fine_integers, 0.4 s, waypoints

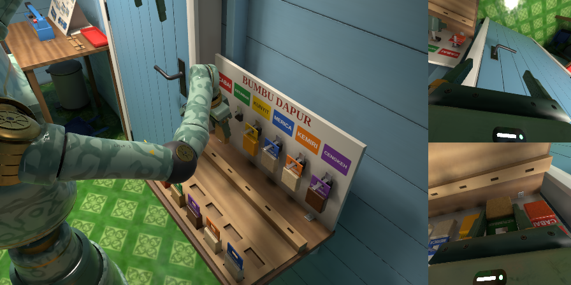R 596 -103 133, 30 0 -95, 0 100 1, 55. L 522 164 445, 18 14 -97, -16 98 11, 110. Base. Camera 98 -777 780, 44 63 -64, 82 -57 0
59619,-10340,13270,39,28326,70,5530,52160,16378,44510,-2213,29346,1890,11000,0,0,0

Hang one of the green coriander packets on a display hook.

63004,-10329,12840,33,28165,102,4747,52185,16384,44500,-2212,29349,1893,11000,23,-2,-1
